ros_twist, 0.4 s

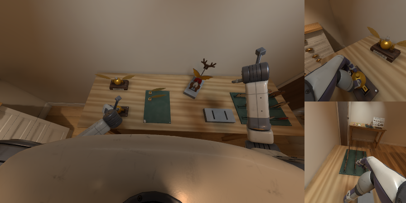R 498 -500 259, 47 -10 -87, -22 -98 0, 96, tips 15 -12 123, 21 106 124, 4 106 125, -13 107 122, -28 104 102. L 396 274 71, 45 -14 -88, -30 -95 0, 13, tips 15 -27 124, 15 -67 125, 6 -45 71, -10 -40 64, -21 -40 57. Base. Head 3 62. Camera 114 3 718, 47 3 -88, 5 -100 0

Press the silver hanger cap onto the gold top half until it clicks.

right_twist: {linear: {x: 0.000, y: 0.000, z: 0.000}, angular: {x: 0.00, y: 0.00, z: 0.00}}
right_gripper: {position: 0.096}
right_thumb: {thumb_x: 0.000, thumb_y: 0.000, thumb_z: 0.000}
right_index: {index_x: 0.000, index_y: 0.000, index_z: 0.000}
right_middle: {middle_x: 0.000, middle_y: 0.000, middle_z: 0.000}
right_ring: {ring_x: 0.000, ring_y: 0.000, ring_z: 0.000}
right_little: {little_x: 0.000, little_y: 0.000, little_z: 0.000}
left_twist: {linear: {x: -0.007, y: 0.003, z: 0.027}, angular: {x: 0.00, y: 0.00, z: 0.00}}
left_gripper: {position: 0.013}
left_thumb: {thumb_x: 0.000, thumb_y: 0.000, thumb_z: 0.000}
left_index: {index_x: 0.001, index_y: 0.002, index_z: 0.000}
left_middle: {middle_x: 0.001, middle_y: 0.001, middle_z: 0.003}
left_ring: {ring_x: 0.000, ring_y: -0.001, ring_z: 0.003}
left_little: {little_x: 0.001, little_y: 0.003, little_z: 0.003}
cmd_vel: {linear: {x: 0.000, y: 0.000}, angular: {z: 0.000}}
head: {pan: 0.00, tilt: 0.00}
